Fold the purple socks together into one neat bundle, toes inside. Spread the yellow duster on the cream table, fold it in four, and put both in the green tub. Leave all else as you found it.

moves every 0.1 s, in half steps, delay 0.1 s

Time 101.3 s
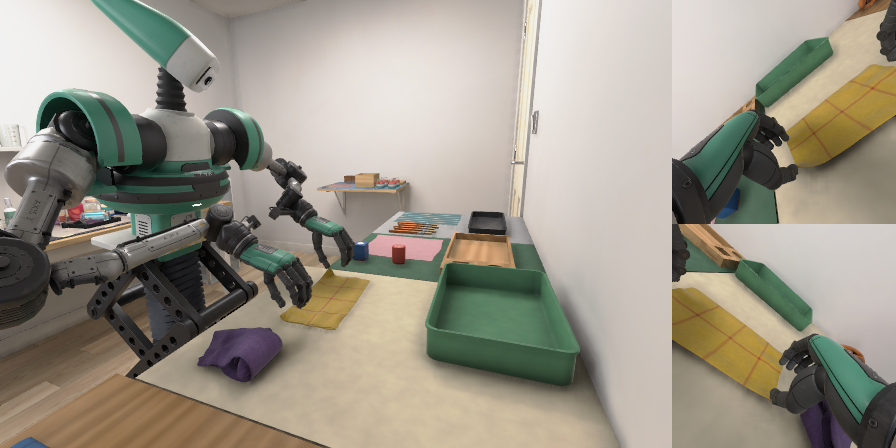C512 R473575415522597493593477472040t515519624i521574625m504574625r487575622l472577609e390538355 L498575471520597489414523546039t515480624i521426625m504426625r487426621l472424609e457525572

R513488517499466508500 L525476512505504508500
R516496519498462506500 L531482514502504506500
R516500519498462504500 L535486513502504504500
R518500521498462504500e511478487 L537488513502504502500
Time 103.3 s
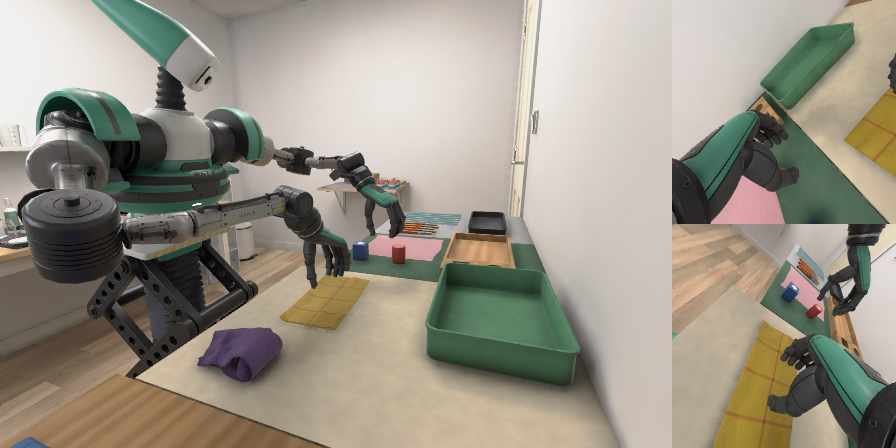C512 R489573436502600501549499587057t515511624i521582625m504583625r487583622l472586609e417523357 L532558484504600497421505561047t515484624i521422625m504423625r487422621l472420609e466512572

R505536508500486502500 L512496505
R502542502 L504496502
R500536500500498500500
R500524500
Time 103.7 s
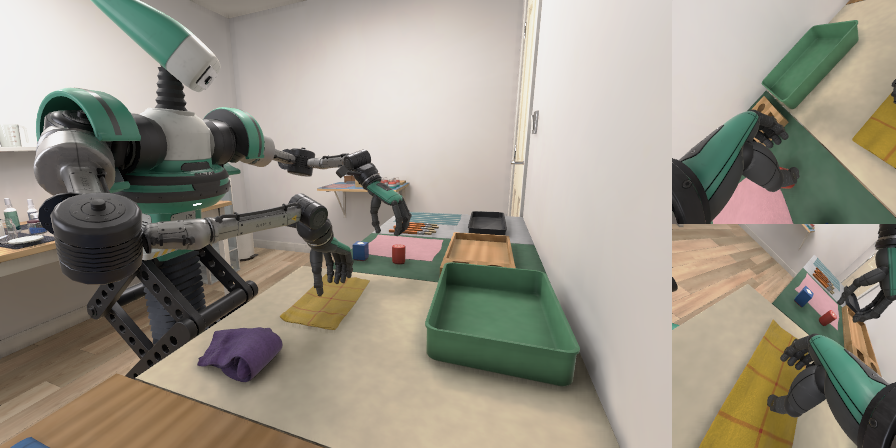C512 R491579438500600500538500593057t515511624i521582625m504583625r487583622l472586609e421526361 L535557486503600498421503561047t515484624i521422625m504423625r487422621l472420609e467513571

R498512500 L500500502
R500504500
hold
hold
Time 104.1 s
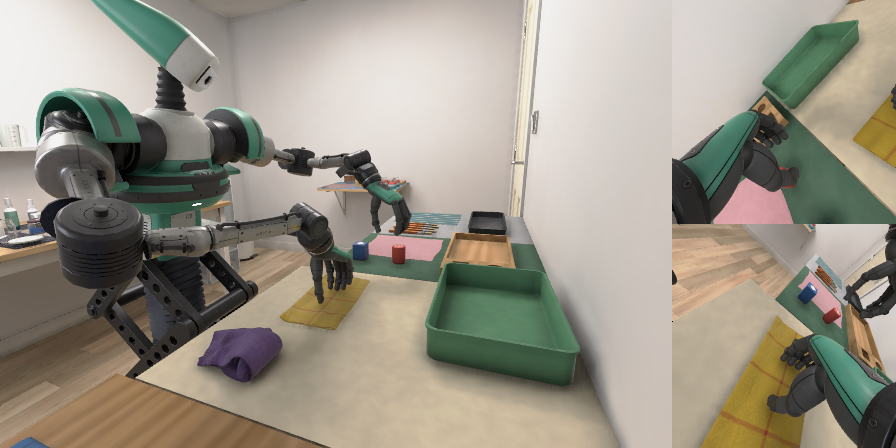C512 R491583438500600500537500593057t515511624i521582625m504583625r487583622l472586609e420527361 L535557486503600498421503561047t515484624i521422625m504423625r487422621l472420609e466513571

hold
R500502500
R500506500
R500508500
R498508500
R498508500
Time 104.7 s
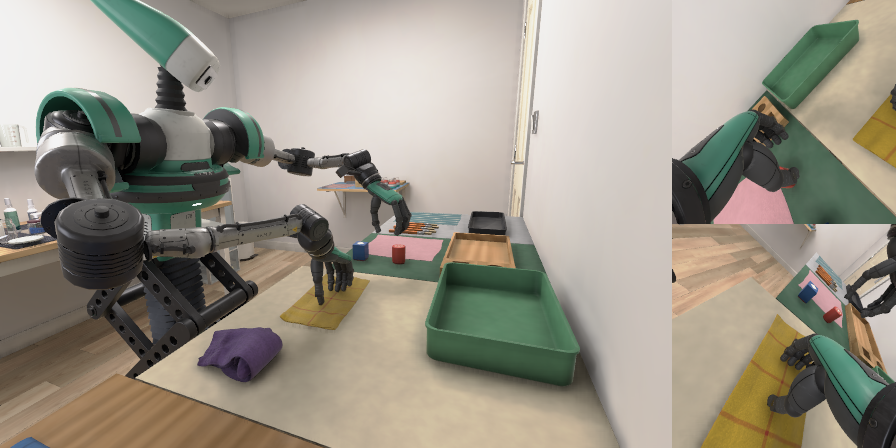C512 R491584438500600500538500593057t515511624i521582625m504583625r487583622l472586609e420528362 L535557486503600498421503561047t515484624i521422625m504423625r487422621l472420609e466513571

R498508500t500504500i500497500m500498500r500497500l500497500
R500510500t500506500i500495500m500495500r500495500l500494500
Rr500495500
R498508498i500495500m500495500r500495500l500494500
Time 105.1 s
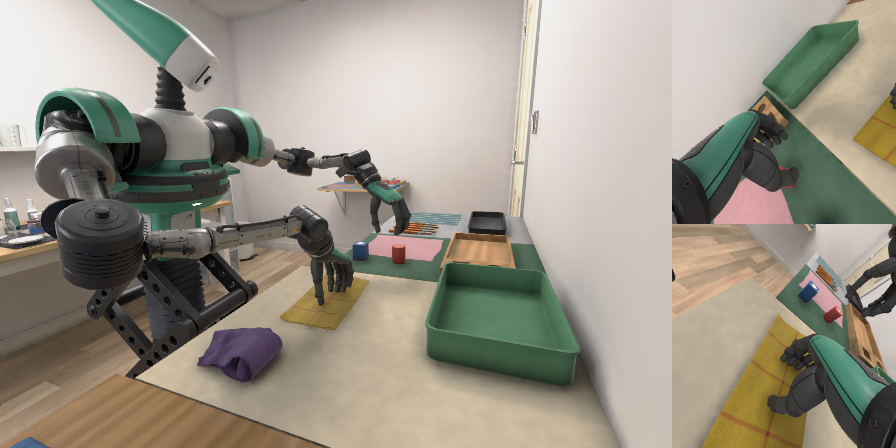C512 R491584438500600500538500593055t515511624i521580625m504581625r487580622l472582609e420528362 L535557486503600498421503561047t515484624i521422625m504423625r487422621l472420609e466513571

Ri500495500m500496500r500495500l500494500
Rt501505500m500496500r500494500l500494500
Rt501505500i500496500m500496500r500494500l500494500
Rt501506500i500496500m500496500r500494500l500495500
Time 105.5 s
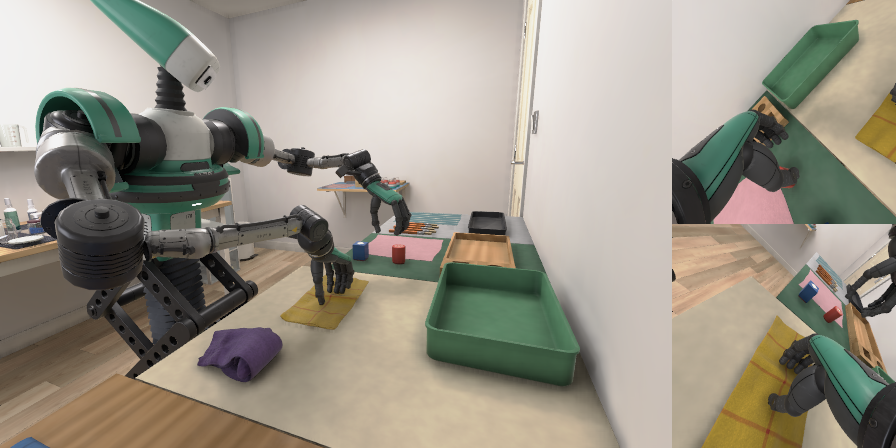C512 R491584438500600500538500593048t514513624i521575625m504576625r487574622l472575609e420528362 L535557486503600498421503561047t515484624i521422625m504423625r487422621l472420609e466513571

R500506500i500496500m500496500r500494500l500495500
Rt500506500i500496500m500496500r500494500l500495500
R498508500t500506500i500496500m500496500r500494500l500495500
R498508500t500506500i500496500m500496500r500494500l500495500
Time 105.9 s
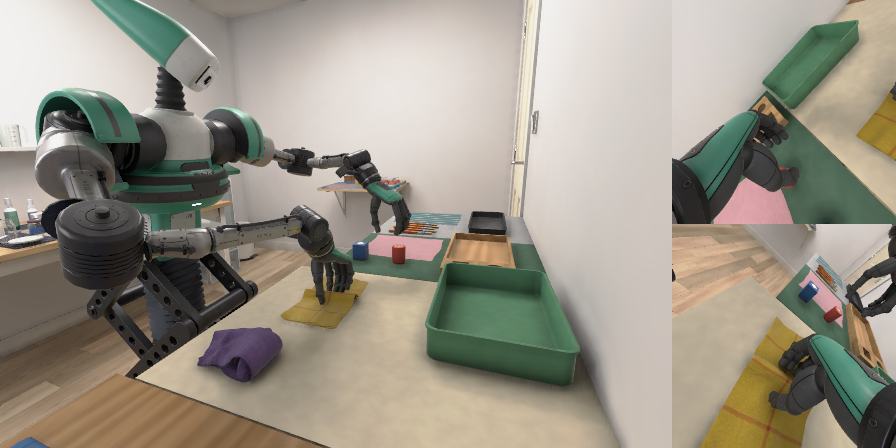C512 R491584438500600500538500593041t515516624i521571625m504571625r487566622l472568609e420528362 L535557486503600498421503561047t515484624i521422625m504423625r487422621l472420609e466513571

Ri500496500m500496500r500494500l500495500
Rt501506500i500496500m500496500r500494500l500495500
Rt501506500i500496500m500496500r500494500l501495500
Rt501507500i500496500m500496500r500494500l501495500
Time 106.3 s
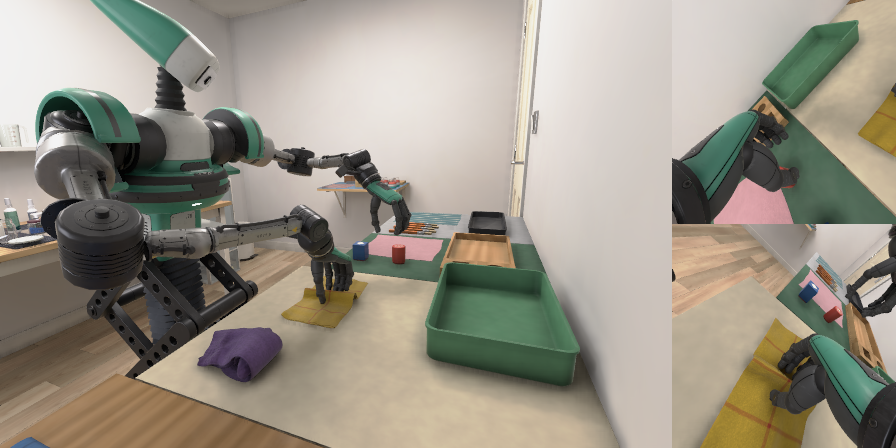C512 R491584438500600500538500593033t514519624i521566625m504567625r487558622l472562609e420528362 L535557486503600498421503561047t515484624i521422625m504423625r487422621l472420609e466513571

Rt500507500i500496500m500496500r500494499l500495500
Rt500508500i500496500m500496500r500494499l500495500
R498506500t500508500i500496500m500496500r500494500l500495500
Rt501508499i500496500m500496500l500495500
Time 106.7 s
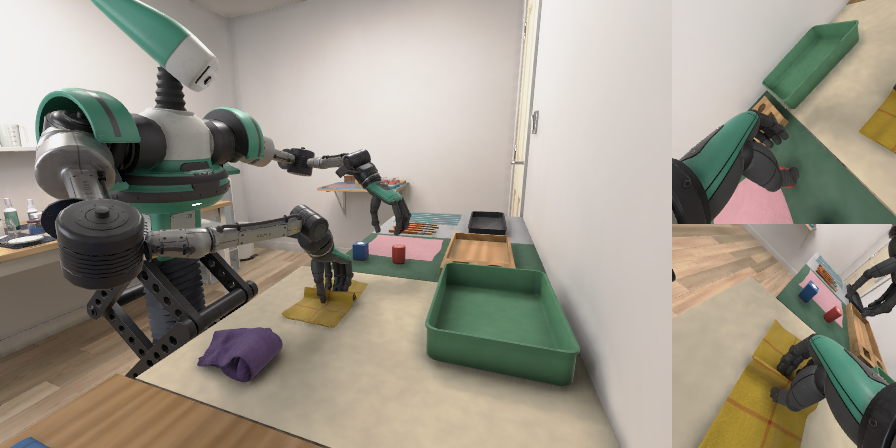C512 R491584438500600500538500593024t514523625i521562625m504562625r487551621l472555609e420528362 L535557486503600498421503561047t515484624i521422625m504423625r487422621l472420609e466513571

R500508500t501509499i500496500m500495500l500495500
Rt501508500i500496500m500495500
Ri500495500m500495500
Rt500506500i500495500m500495500
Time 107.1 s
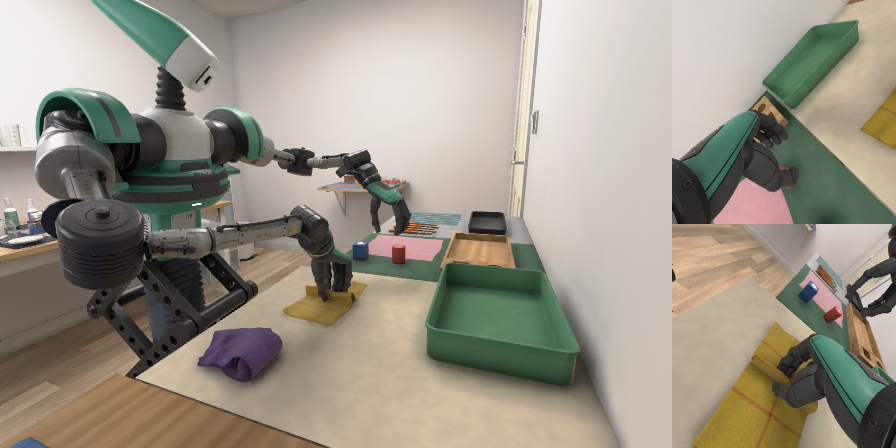C512 R491584438500600500537500593010t515531624i521557625m504556625r487547622l472549609e420528362 L535557486503600498421503561047t515484624i521422625m504423625r487422621l472420609e466513571

Rt500508500i500495500m500495500
Rt500508499i500495499m500495500
Rt500503499i500494499m500494500
Rt501511497m501497499
